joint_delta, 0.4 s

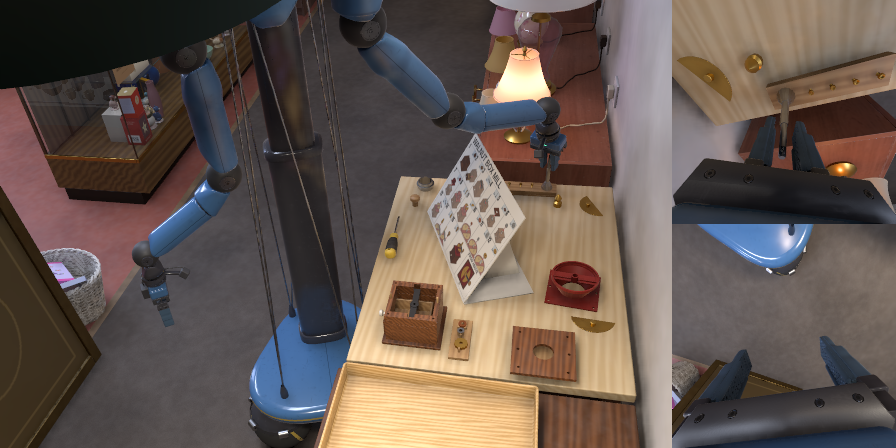R joints 78 -10 71 0 -62 0, 132 -449 726, 0 0 -100, 98 22 0, 94. L joints 101 31 51 -9 -70 34, -59 775 907, -18 19 -97, -74 -68 0, 26. Torso joints 831. Base. Camera 1626 31 2111, -79 3 -61, 12 99 -10

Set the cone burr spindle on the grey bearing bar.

L500518424497559510500 B500500500
